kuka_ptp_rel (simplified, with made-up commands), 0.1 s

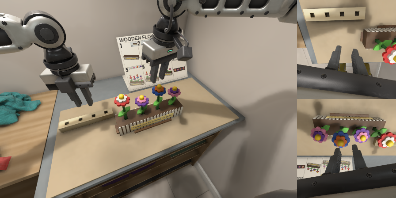R joints 117 38 -103 105 -74 81 40, 443 -122 1062, 14 7 -99, -42 91 1, 27. L joints 108 36 -101 103 104 -86 60, 429 127 1011, 0 0 -100, -9 -100 0, 26. Torso joints 408. Base. Head -13 44. Camera 120 -18 1285, 70 -16 -69, -22 -98 0

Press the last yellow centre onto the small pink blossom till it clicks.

R: PTP_REL {A1 0.26, A2 0.54, A3 0.15, A4 -0.01, A5 0.21, A6 0.42, A7 -0.48}
L: PTP_REL {A1 0.02, A2 -0.03, A3 0.01, A4 0.02, A5 0.01, A6 -0.01, A7 0.05}
